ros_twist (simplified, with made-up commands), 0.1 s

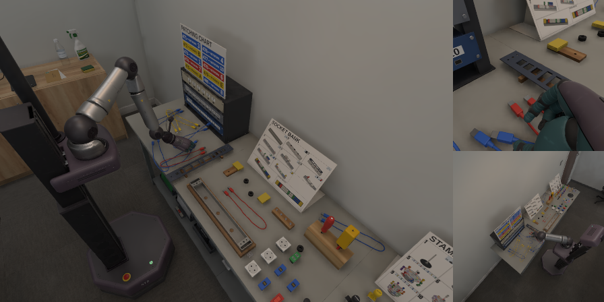R 547 74 834, 52 32 -79, 52 -85 0, 14, tips 15 26 124, 15 68 126, 7 43 74, -10 41 66, -22 40 59. Base. Camera 110 -923 1842, 41 58 -70, 83 -56 2

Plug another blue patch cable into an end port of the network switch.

twist: {linear: {x: 0.038, y: 0.018, z: -0.077}, angular: {x: -0.01, y: 0.01, z: 0.35}}
gripper: {position: 0.011}
thumb: {thumb_x: 0.008, thumb_y: 0.029, thumb_z: 0.000}
index: {index_x: 0.001, index_y: -0.037, index_z: -0.001}
middle: {middle_x: 0.000, middle_y: 0.000, middle_z: 0.000}
ring: {ring_x: 0.000, ring_y: 0.000, ring_z: 0.000}
little: {little_x: 0.000, little_y: 0.000, little_z: 0.000}
cmd_vel: {linear: {x: 0.000, y: 0.000}, angular: {z: 0.00}}
